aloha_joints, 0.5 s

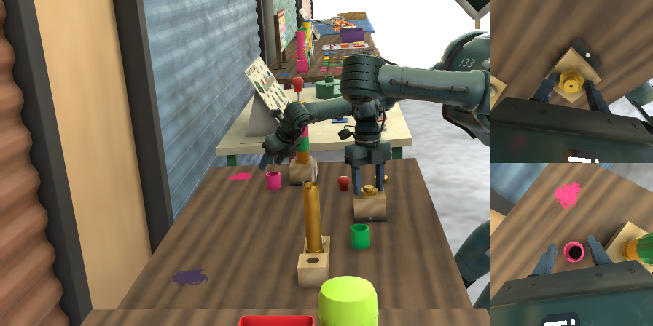R joints 66 30 -70 78 -150 88 84, 634 -256 797, 47 -39 -79, -65 -76 -1, 58. L joints 103 6 -115 107 -84 64 37, 349 -27 790, 1 0 -100, -86 -52 -1, 56. Torso joints 290. Base. Camera 362 1486 1339, 19 -94 -29, -98 -17 -10
[1.796, 0.110, -2.005, 1.860, -1.471, 1.122, 0.651, 0.51, 1.144, 0.522, -1.217, 1.354, -2.612, 1.533, 1.461, 0.53, 0.290, 0.000, 0.000, 0.000]

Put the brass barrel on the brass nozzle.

[1.959, 0.337, -1.891, 1.934, -1.293, 1.280, 0.468, 0.51, 1.143, 0.522, -1.217, 1.354, -2.612, 1.531, 1.461, 0.53, 0.291, 0.000, 0.000, 0.000]
